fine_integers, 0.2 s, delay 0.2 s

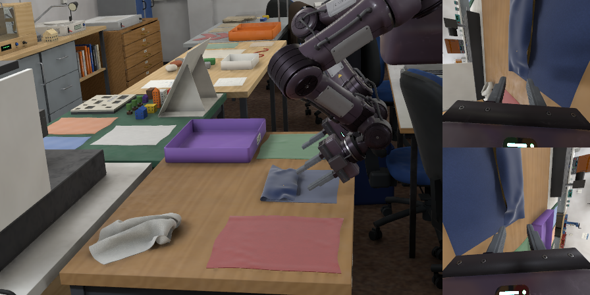R 325 -107 58, 84 0 -55, 55 0 84, 40. L 321 103 58, 84 0 -55, -55 0 -84, 40. Base. Camera 183 1648 618, 21 -93 -29, -98 -20 -7
32469,-10722,5850,16224,16199,8802,4046,32116,10299,5825,-16232,16234,-8793,3967,0,0,0

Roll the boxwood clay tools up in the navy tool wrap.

32500,-10699,5869,16320,16295,8707,8046,31977,10335,5880,-16419,16095,-8844,3967,-4,3,1
